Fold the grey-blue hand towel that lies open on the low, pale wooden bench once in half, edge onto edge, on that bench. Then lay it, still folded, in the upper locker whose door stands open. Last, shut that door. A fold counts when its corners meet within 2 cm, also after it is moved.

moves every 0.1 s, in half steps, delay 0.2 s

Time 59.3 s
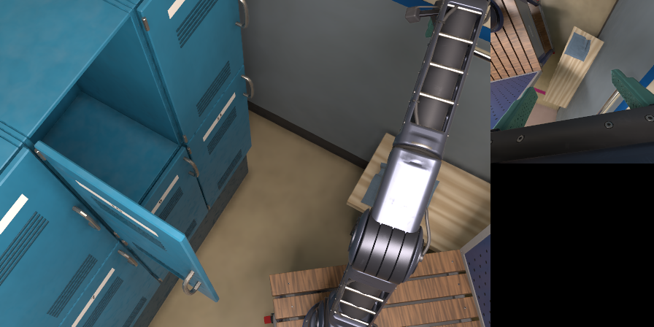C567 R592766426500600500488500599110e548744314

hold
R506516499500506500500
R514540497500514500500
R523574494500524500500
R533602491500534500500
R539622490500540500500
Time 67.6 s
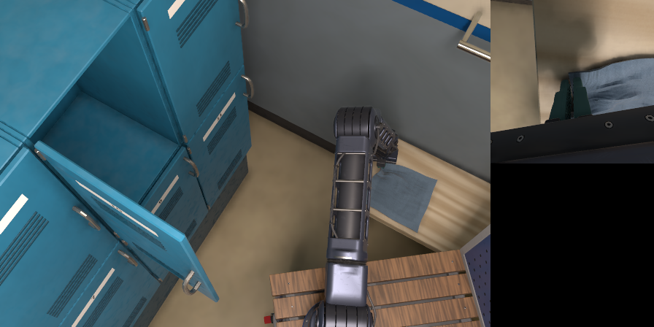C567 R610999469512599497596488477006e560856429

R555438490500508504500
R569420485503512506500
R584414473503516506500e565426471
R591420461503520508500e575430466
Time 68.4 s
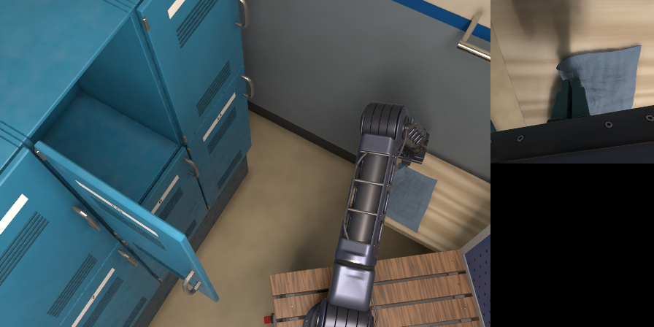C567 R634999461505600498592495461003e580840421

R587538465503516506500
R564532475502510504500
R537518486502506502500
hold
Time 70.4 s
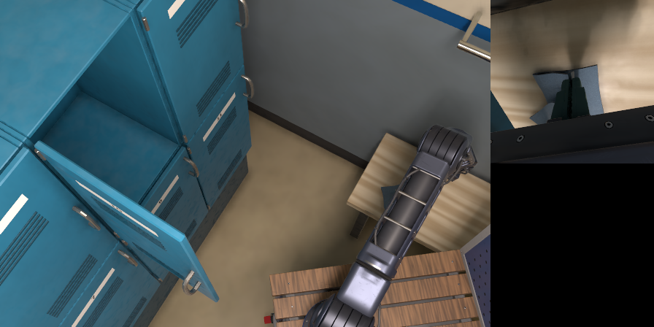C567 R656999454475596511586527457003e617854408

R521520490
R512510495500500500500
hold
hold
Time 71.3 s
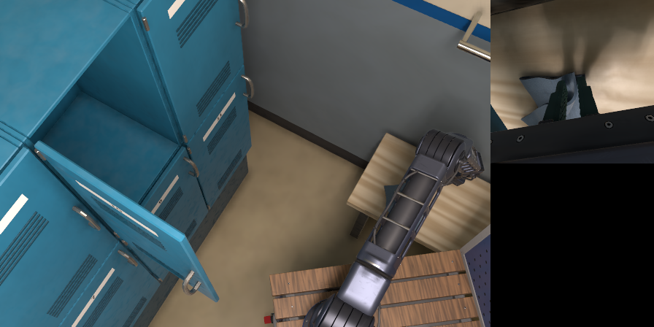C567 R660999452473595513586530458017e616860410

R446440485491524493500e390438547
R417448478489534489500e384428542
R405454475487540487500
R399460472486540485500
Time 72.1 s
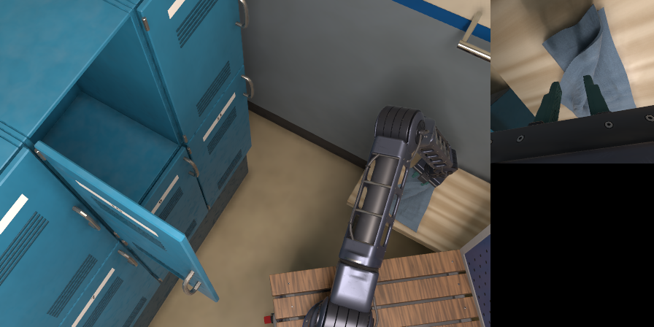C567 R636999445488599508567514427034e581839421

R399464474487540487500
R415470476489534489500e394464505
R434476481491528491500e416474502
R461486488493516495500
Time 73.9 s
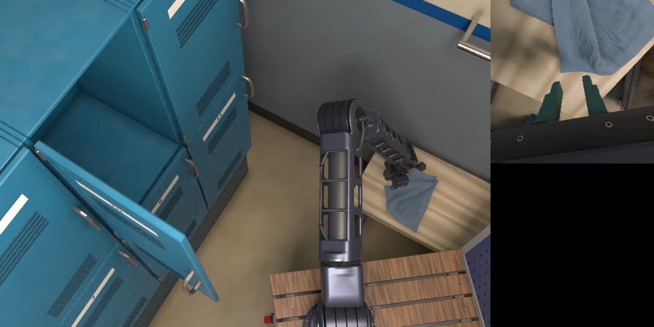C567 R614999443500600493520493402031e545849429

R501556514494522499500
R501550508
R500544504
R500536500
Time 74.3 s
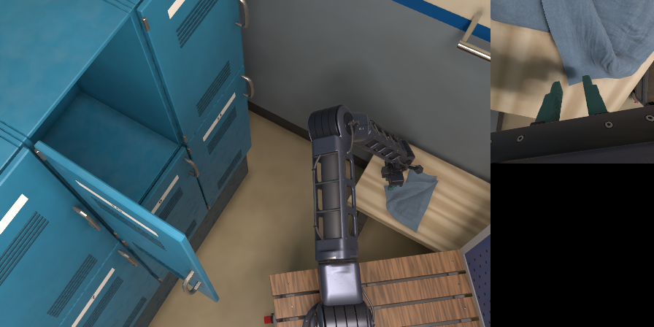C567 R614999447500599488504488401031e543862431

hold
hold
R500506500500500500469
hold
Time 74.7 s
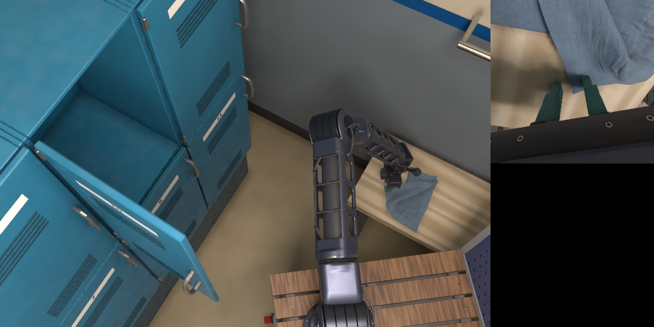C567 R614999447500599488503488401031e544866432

hold
hold
hold
R500506496
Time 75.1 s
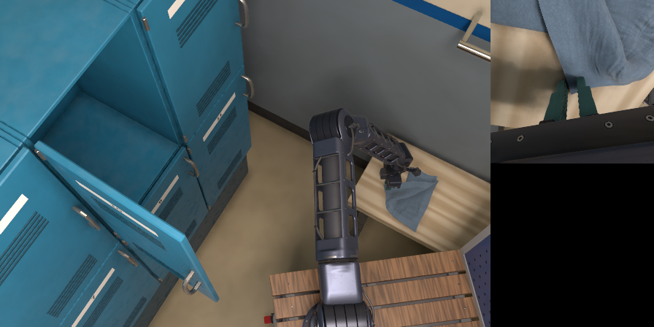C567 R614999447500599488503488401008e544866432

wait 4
R505486491500492500500
R510466483502484500500
R517444474504472502500e515438492
R523436468504464502500e527424489
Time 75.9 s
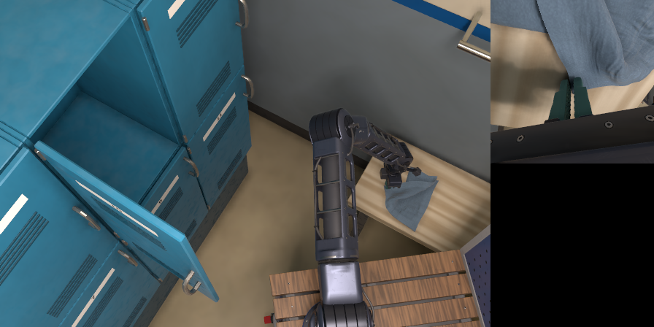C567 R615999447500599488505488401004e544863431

R528442463504458502500e541426486
R530458459504456502500e555434484
R530472455504454504500
R532478455504454504500
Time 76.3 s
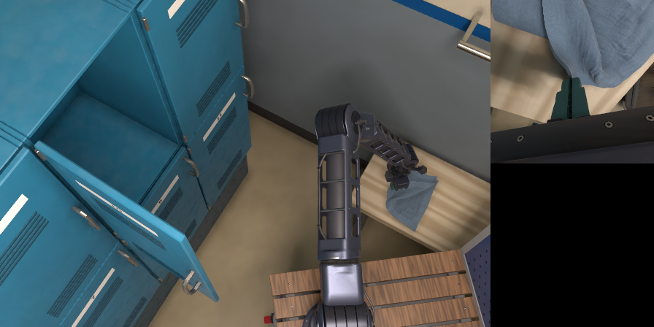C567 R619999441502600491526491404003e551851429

R530480455504456504500
R530482455504456504500
R528488455504456504500
R525494453504456504500
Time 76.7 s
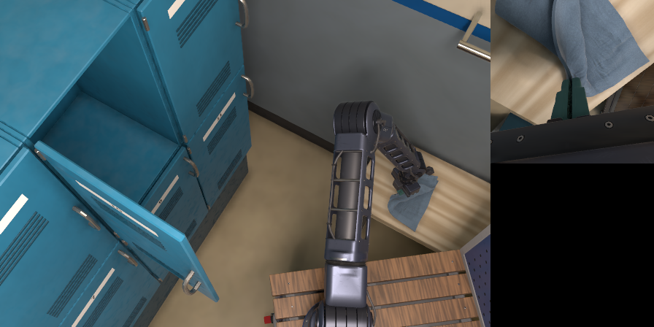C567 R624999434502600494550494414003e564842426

R523504453504456502500
R523510453504456502500
R521516454504456502500
R519518454504456504500e606488457
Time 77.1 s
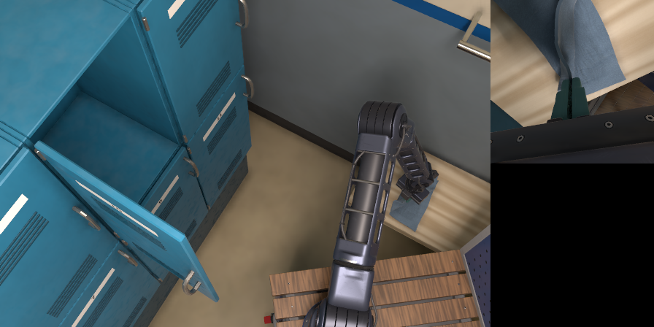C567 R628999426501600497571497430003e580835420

R516516462504464504500
R511512473502472502500e558498474
R509506485e529500487
Re510502497
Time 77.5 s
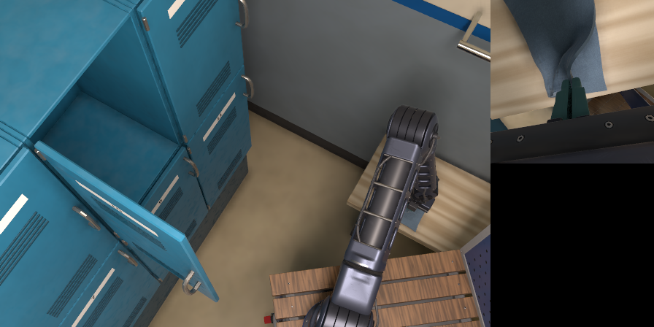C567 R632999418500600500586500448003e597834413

hold
hold
hold
hold
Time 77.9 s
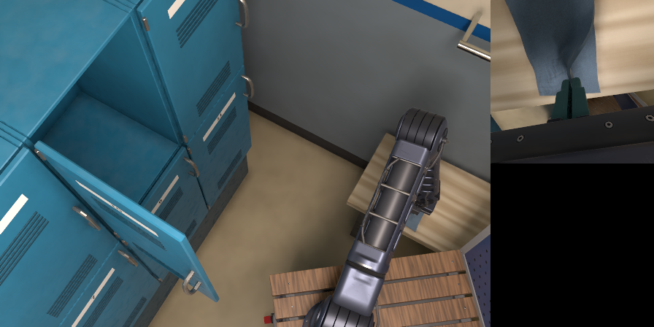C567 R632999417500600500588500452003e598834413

R499502494503500506500e521500490
R501506486507500513500e542502480
R502510476512500521500e565508469
R503512472515500527500e573514466
R503512470517500530500e569522469
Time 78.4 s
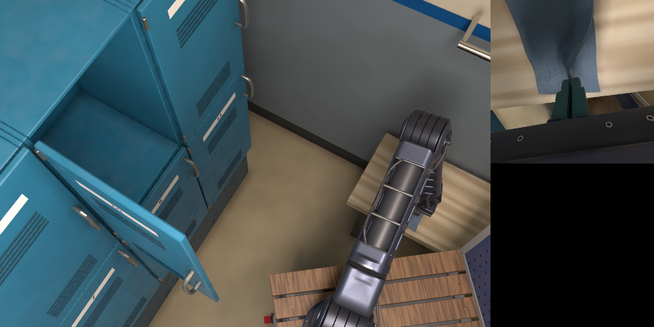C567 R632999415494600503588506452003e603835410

R505514469517500530500e556530478
R513520469515500525500e534542495
R521526472510500517500e515552509
R526528477e494554521
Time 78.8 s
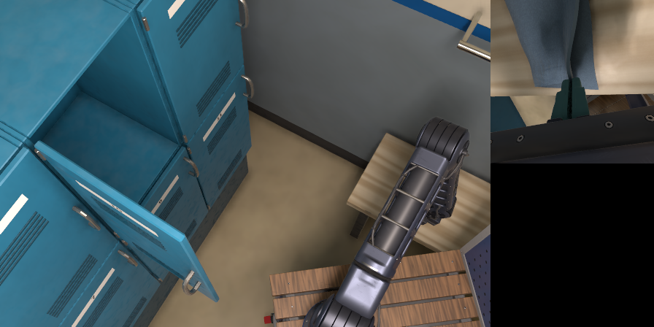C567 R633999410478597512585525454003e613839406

R524528483502500504514e481552526
R517518490e482536522
hold
hold
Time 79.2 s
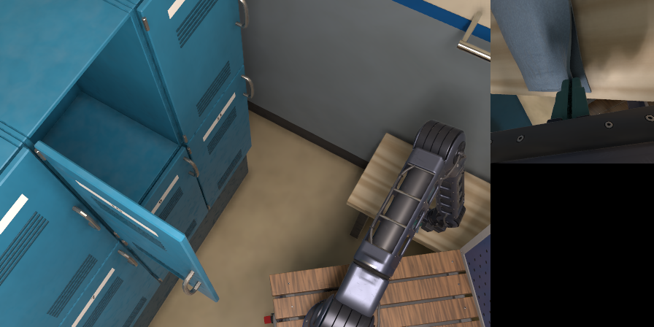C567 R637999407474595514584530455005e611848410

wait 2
R502496498
R504476498e468492517
R506454497498502500540e435486533
R501444506496514500540e412484541
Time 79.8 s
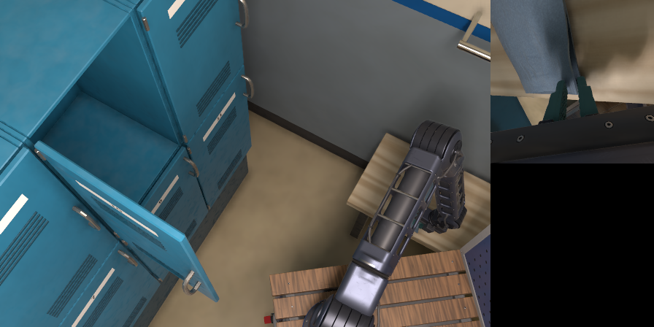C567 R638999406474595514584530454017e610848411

R497448512494530499540e411486539
R494460517492540497540e428484527
R492470519492544497527e447478517
R492476517490546497500
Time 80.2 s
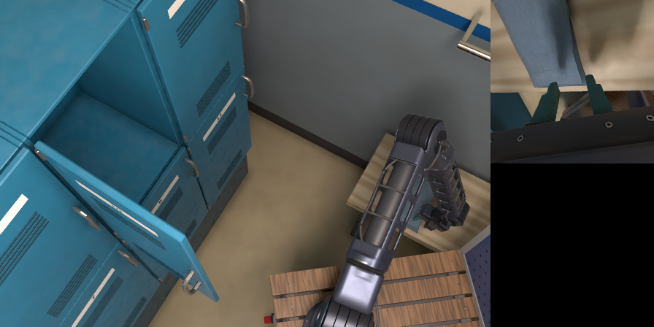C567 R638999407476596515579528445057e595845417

R490478517490546497500
R490478517490546497500
R490478519492544497500
R490478519492544497500
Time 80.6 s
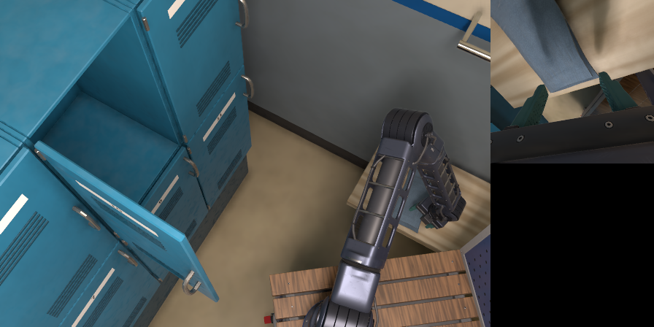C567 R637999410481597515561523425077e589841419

R492478517492544497500
R490478517490546497500
R492478517490546497500
R490478517490546497500
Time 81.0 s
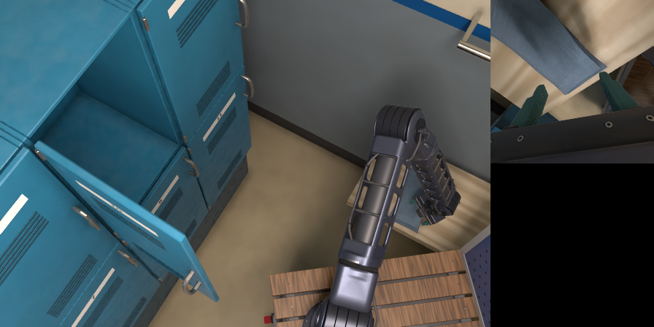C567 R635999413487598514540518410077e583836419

R490478517492544497500
R490478517492544497500
R490478517492544497500
R490478517490546497500
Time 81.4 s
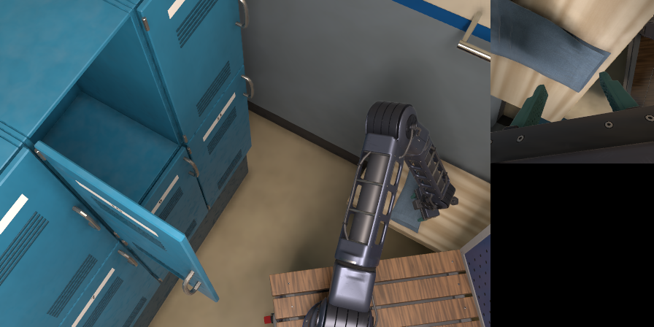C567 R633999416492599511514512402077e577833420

R489478515490546499500
R490478517490546499500
R491478515492544497500
R489478515492544497500
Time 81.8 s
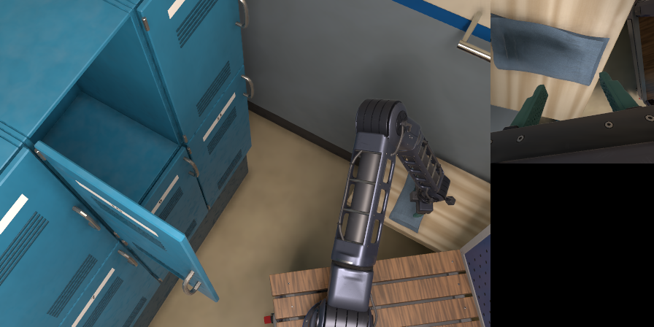C567 R631997419496600507487506401077e569830421

R489478515492542497500
R489482513492536499500
R493486511494528499500
R496492504496516498500
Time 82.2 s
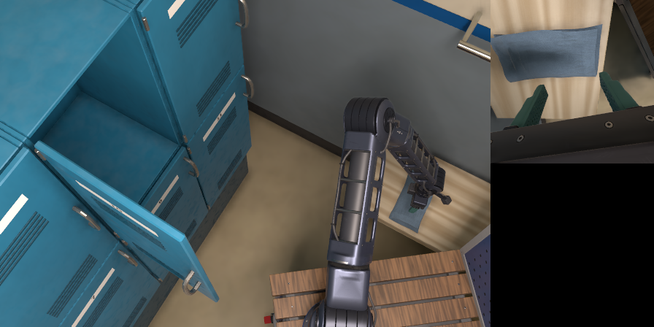C567 R630993422499600502462502407077e561830422

hold
hold
hold
R501520488500502500467
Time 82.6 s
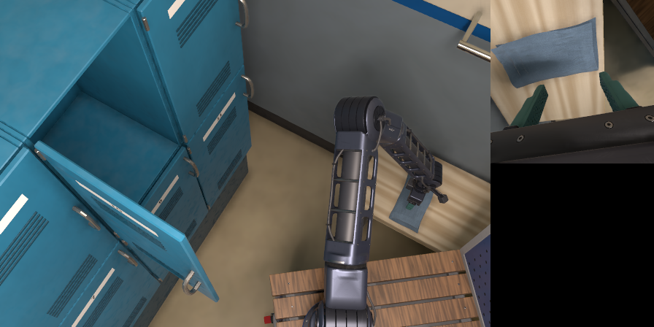C567 R629992423500600500453500412077e558830423

R502544476502504500500
R502576458502506500500
R501596446502506498500
R502608439502508498500
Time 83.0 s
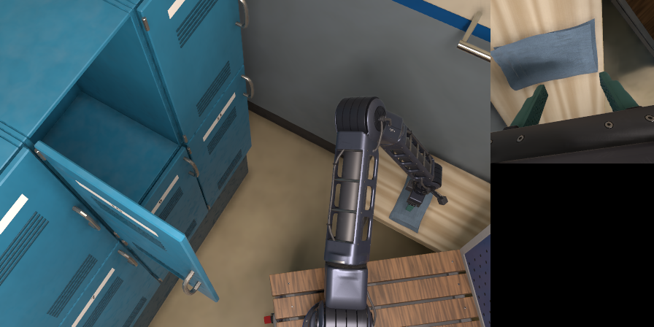C567 R629996420500600501452500412070e562834423

R500606442
R501588454502506500500
R501568470
R501552486
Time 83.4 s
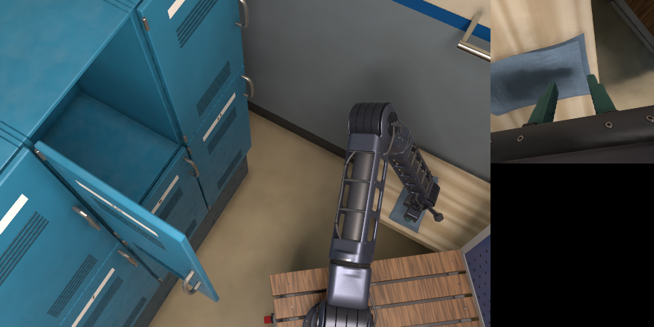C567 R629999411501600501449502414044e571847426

R497544490
R490530481502500498500
R481518470506500495500
R481510472515500490500
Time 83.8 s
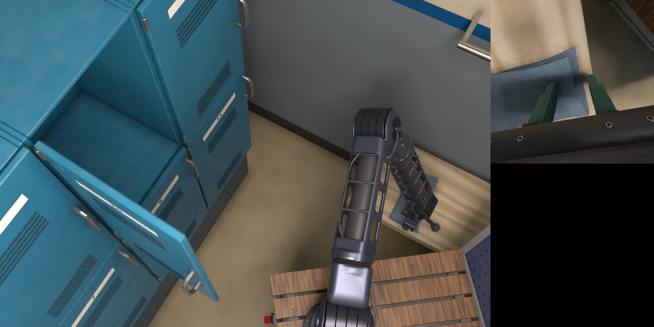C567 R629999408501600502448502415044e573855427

R488512481523500486500
R493512493528500483500
R498512496530500481500
R500512498530500481500
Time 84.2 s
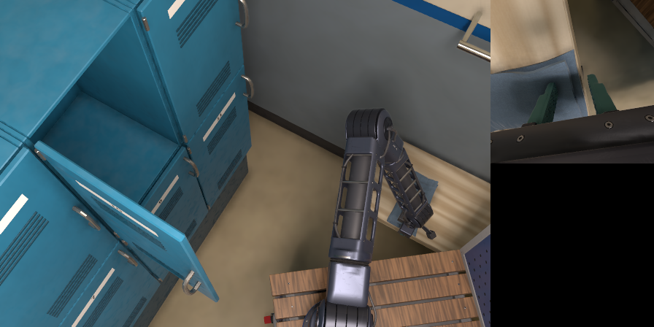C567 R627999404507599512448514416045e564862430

R500512498530500481500
R500512496530500481500
R500510498530500481493
R498510496526500483500
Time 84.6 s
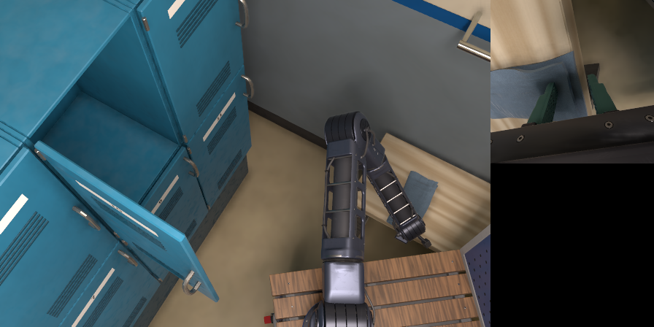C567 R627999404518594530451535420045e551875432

R498508496521500486481
R495506494
R493506493504500498490
R493504493
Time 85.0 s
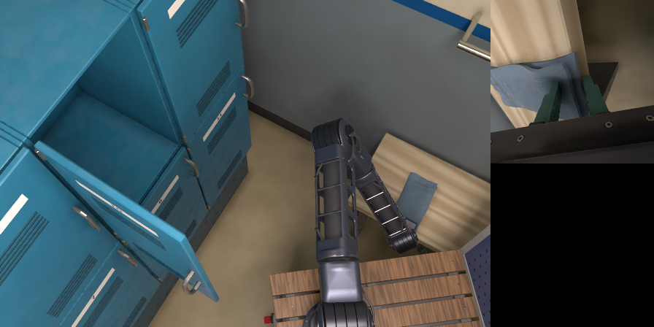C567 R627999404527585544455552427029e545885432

R495504492498500502490
R495504492496500502490
R495504494496500502491
R493502495496500502492
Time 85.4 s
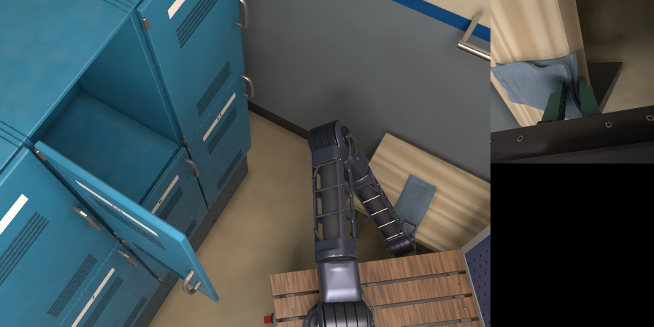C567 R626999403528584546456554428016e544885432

R493502495498500502493
R493502495498500502494
R495506494498500502495
R498506496496500502495
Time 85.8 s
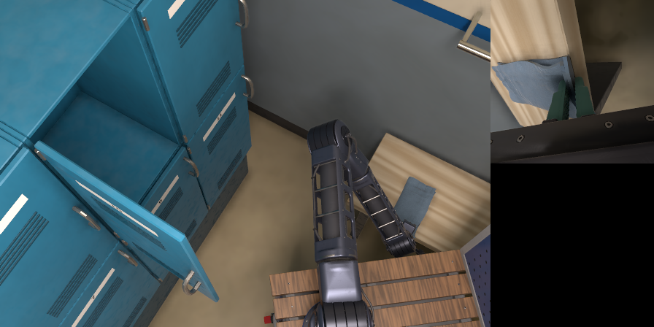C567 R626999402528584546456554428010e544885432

hold
hold
hold
R500486504492500505500
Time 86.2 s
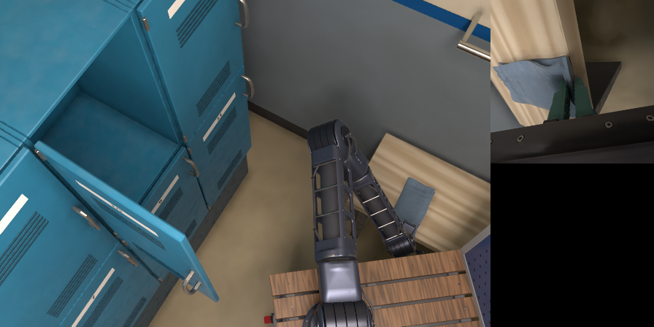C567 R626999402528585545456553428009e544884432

R505460510487500507500
R510428519479500512500e528374497
R517402526476500517500e539334488
R519384532472500519500e552306477
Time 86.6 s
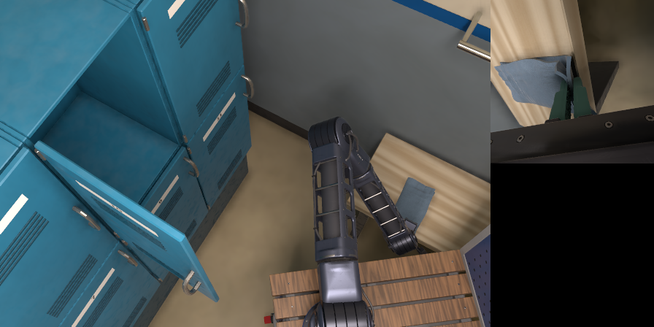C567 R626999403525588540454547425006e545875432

R519376532472500519500e554298462
R513374531472500517500e555296448
R507372529473498515500
R491372529477496512500
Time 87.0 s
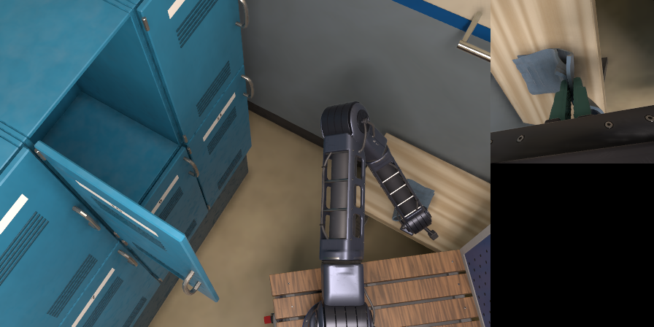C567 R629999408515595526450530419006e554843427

R475372529481494510500
R452380527487492507500
R436388525492492505500
R424396522496490502500
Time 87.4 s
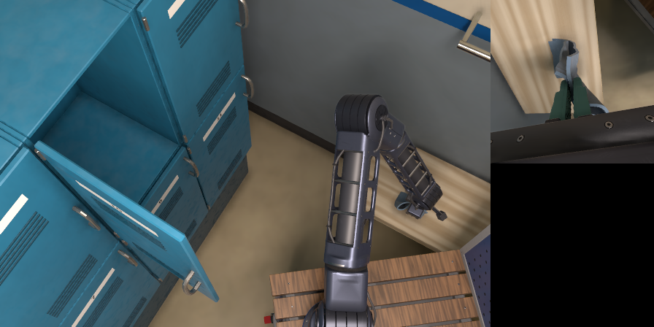C567 R626978413509599515451517415006e556813415

R419404518498490502500
R431422515498492502500
R449442509498494502500
R470466505500496500500
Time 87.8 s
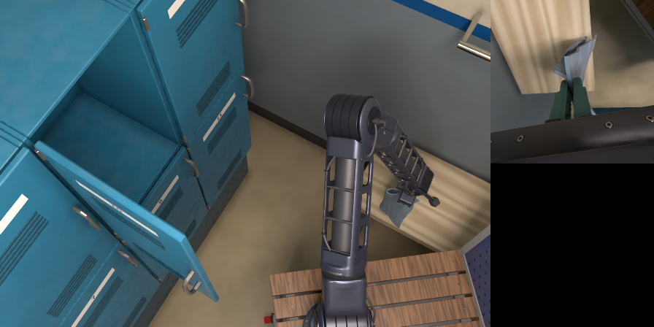C567 R613961416507599514455515412006e545795404

R486484501
hold
hold
hold
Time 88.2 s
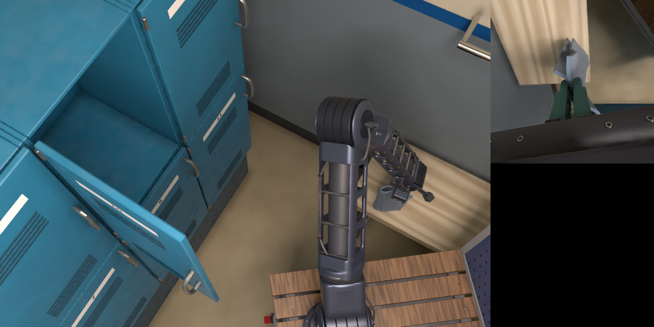C567 R609957417507599514457515411006e542791400

R484480506502496502500
R467456511506492503500
R445424518513488505500
R432404521517484504500
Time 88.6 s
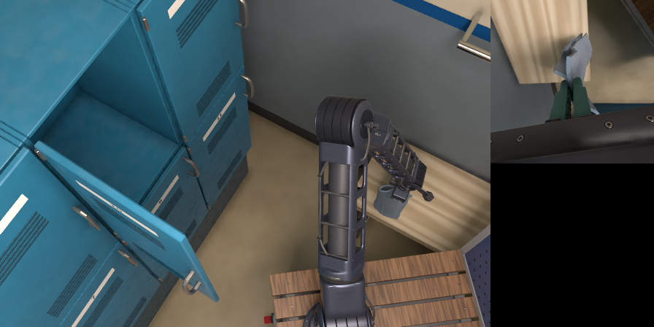C567 R607954418506599515458516411006e541788398

R422390522519482506500
R418386524519482506500
R418386524519482506500
R418386526521482506500
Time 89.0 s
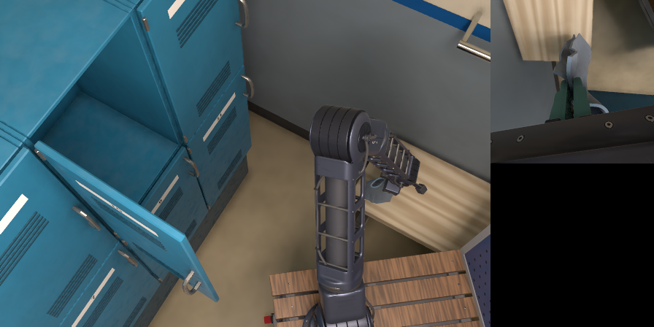C567 R594937422501597526466524409006e536772380

R418386524521482508500
R418384524521482508500
R418384524519482506500
R418384524519482506500
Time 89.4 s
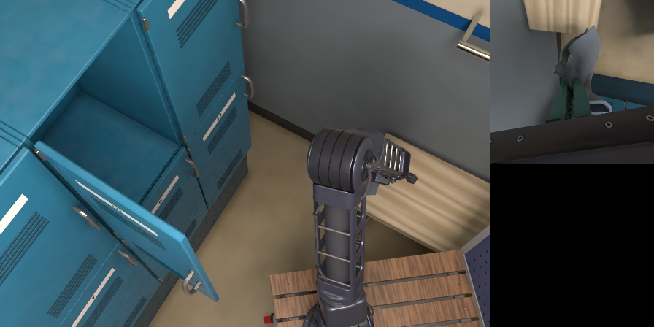C567 R580917426494593537475534409006e533758358

R418384524521482506500
R416384523521482506500
R414386521521480506500
R409388517519480506500
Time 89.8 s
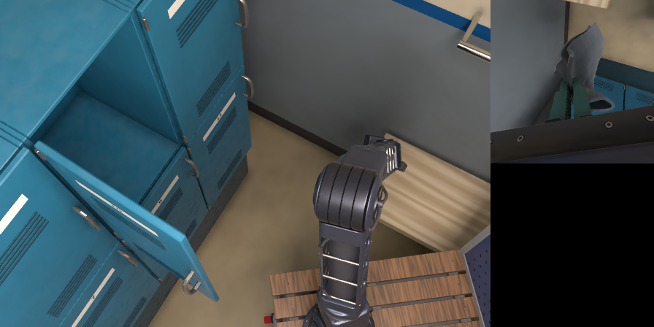C567 R566897430487588546483544412006e536748334

R407392511517478506500
R402396506517478504500
R398402502515478505500
R391406497514478503500
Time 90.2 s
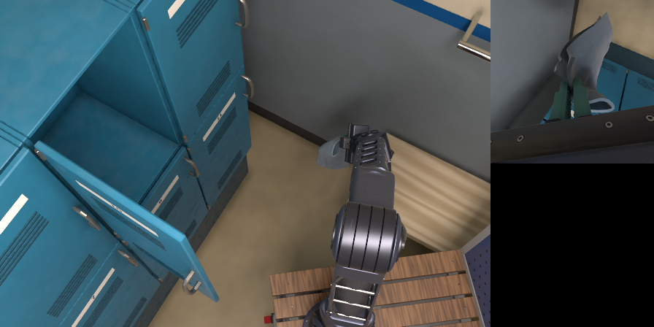C567 R550879432478582553492552415006e542744313

R387412491512476501500
R384416484510476501500
R381424478508476499500
R378432470506476499500
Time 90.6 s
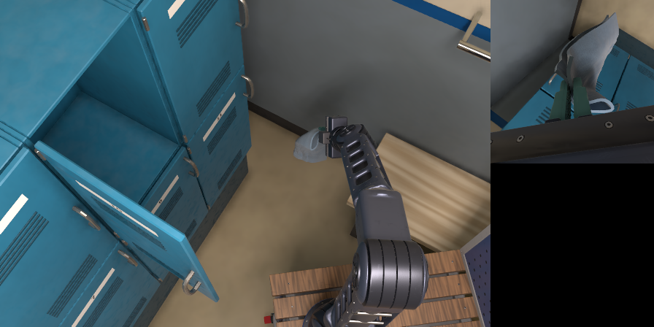C567 R531863431470578555503558419006e550743298

R376440464506474497500
R373448461504474496500
R373456457501474494500
R372462451499474494500e495502474
